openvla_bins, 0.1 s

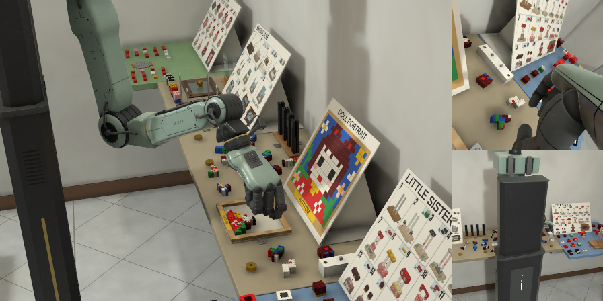R 89 148 1615, 5 90 43, 54 33 -77, 20, tips 22 29 129, 23 84 131, 8 52 89, -13 49 79. Base. Camera 940, -5 -90 -43

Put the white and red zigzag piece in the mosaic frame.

135 138 118 128 149 137 44 128 128 128 128 128 128 128 128 128 128 128 128 128 128 128
